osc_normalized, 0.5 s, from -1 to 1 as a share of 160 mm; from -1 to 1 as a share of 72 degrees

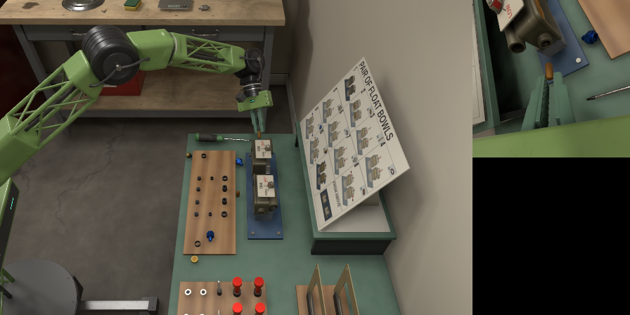R 1044 153 964, 4 -73 -68, -87 31 -38, 10. Base. Camera 782 -726 1866, 13 65 -75, 98 -19 1

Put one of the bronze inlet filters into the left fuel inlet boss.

[0.095, -0.119, 0.109, -0.197, 0.339, 0.045, 0.86, 0.000, 0.000, 0.000]
